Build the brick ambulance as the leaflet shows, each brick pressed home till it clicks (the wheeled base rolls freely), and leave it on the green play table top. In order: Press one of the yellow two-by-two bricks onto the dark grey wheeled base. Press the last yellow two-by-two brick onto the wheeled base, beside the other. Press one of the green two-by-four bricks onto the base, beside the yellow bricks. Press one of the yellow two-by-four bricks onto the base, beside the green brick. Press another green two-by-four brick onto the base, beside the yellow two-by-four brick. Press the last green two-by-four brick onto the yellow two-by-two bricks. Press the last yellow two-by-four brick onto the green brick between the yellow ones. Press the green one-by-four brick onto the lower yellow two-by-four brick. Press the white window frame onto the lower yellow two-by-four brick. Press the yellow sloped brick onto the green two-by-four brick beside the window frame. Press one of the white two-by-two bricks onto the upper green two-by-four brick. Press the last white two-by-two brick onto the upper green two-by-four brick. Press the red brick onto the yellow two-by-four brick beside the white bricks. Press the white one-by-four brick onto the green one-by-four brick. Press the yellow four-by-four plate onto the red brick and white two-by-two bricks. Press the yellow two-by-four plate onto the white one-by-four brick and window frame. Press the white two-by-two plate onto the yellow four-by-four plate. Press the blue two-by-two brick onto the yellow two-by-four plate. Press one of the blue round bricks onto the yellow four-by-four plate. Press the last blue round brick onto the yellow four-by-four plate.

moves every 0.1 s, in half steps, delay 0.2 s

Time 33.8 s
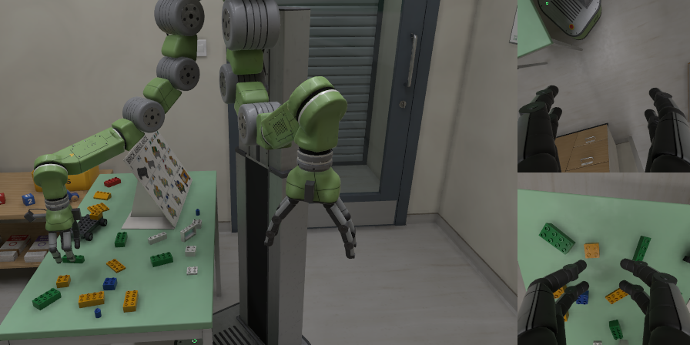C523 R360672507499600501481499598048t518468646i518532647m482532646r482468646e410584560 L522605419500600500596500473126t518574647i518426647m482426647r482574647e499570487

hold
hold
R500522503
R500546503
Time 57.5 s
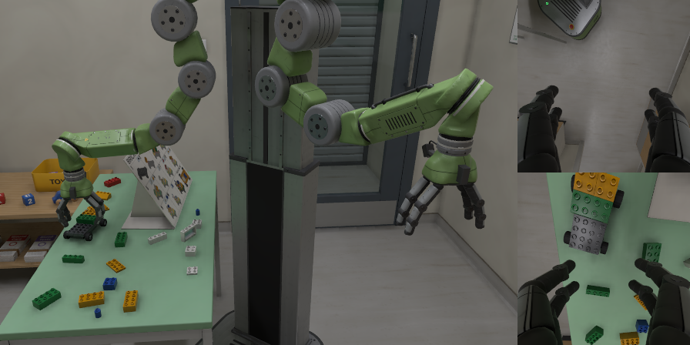C523 R355670551499600502598501519085t518452647i518553647m482547647r482452647e431593555 L588605436500600500599500516126t518574647i518426647m482426647r482574647e539570489

R565504392496436498500
R568508392497436500500
R572512395497436500500e511494502
R575514398498436497500
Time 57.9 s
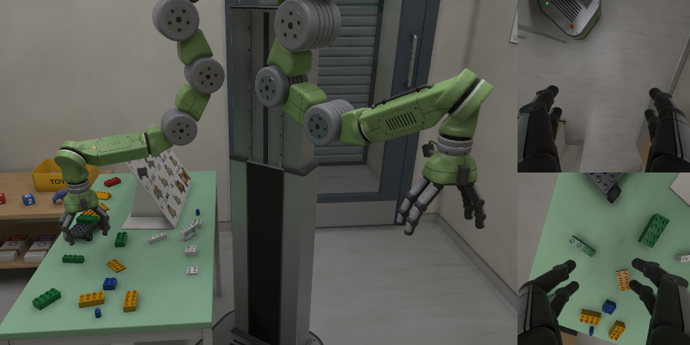C523 R368670527499600501580500560080t518452647i518549647m482548647r482452647e438592555 L588605436500600500599500516126t518574647i518426647m482426647r482574647e539570489

R581516403498436497500
R585518405496436498500
R591518413496436498500
R595518420498436497500
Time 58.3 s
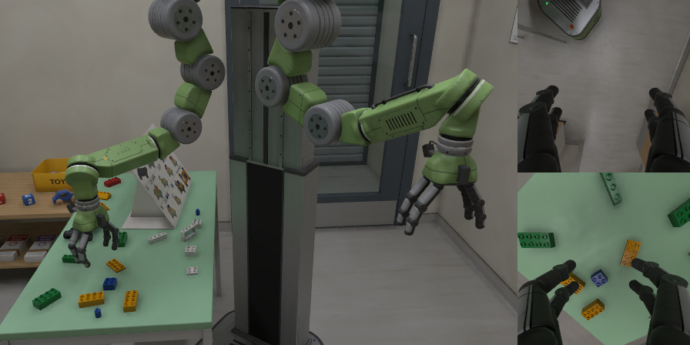C523 R383672505499600501544499590080t518452647i518548647m482548647r482452647e440592555 L588605436500600500599500516126t518574647i518426647m482426647r482574647e539570489

R601516431498438497500
R599516442498444497500
R580514458499466498500
R556510472499486498500
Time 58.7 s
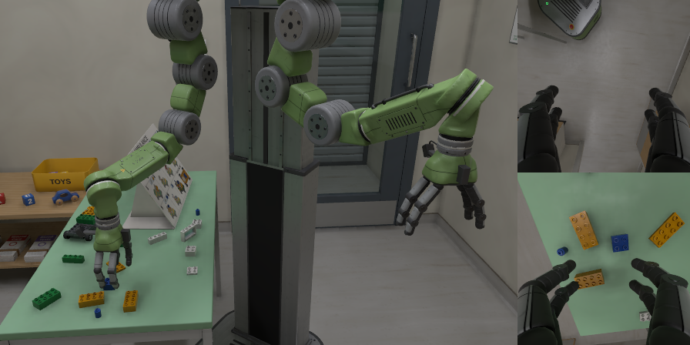C523 R403676488499600501500499600080t518452647i518548647m482548647r482452647e439592553 L588605436500600500599500516126t518574647i518426647m482426647r482574647e539570489

R531506488
R510502497
hold
hold
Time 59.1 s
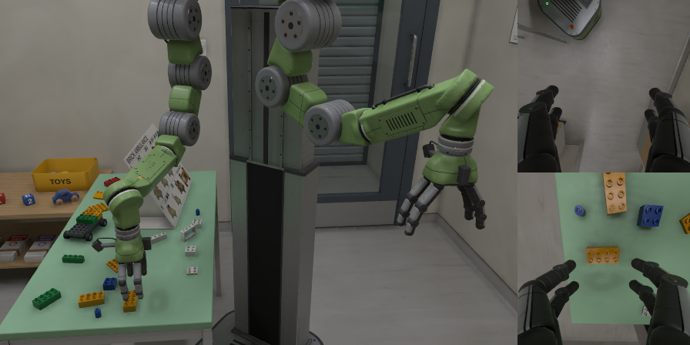C523 R415678481499600501485499599080t518452647i518548647m482548647r482452647e439593551 L588605436500600500599500516126t518574647i518426647m482426647r482574647e539570489

hold
R498528501
R497554502497500500500t500502500i500498500m500497500r500503500
R498558504t500507500i500492500m500492500r500508500
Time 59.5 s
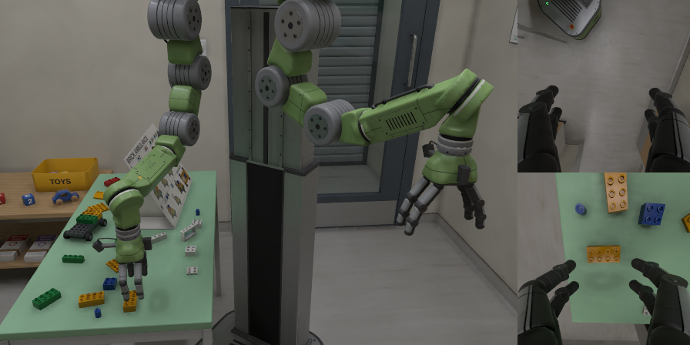C523 R416678481500600500485500599080t518452647i518548647m482548647r482452647e439593551 L588605436500600500599500516126t518574647i518426647m482426647r482574647e539570489

R500542503t500511500i500488500m500488500r500512500
R500526500t500510500i500488500m500488500r500512500
R501514502t500511500i500488500m500488500r500512500
R500506503t500499500i500500499m500488500r500512500
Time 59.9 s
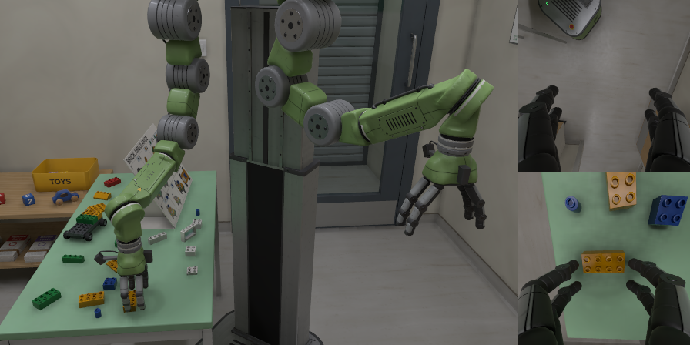C523 R415689481500600500485501599067t518458647i518542647m482541647r482459647e438595548 L588605436500600500599500516126t518574647i518426647m482426647r482574647e539570489

Rt500502499i500496499m500498499r500502499
R501506504t500506499i500490499m500496499r500504499
Rt500511498i500486498m500493497r500507497
R500502503i500486498m500492498r500508498
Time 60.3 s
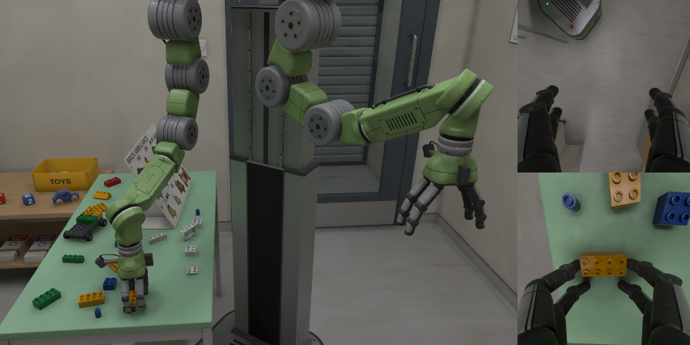C523 R415690481500600499485501599061t518461647i518538646m482529647r482471647e438595548 L588605436500600500599500516126t518574647i518426647m482426647r482574647e539570489

Rt500513498i500483498m500491498r500508498
Rm500495499
hold
hold
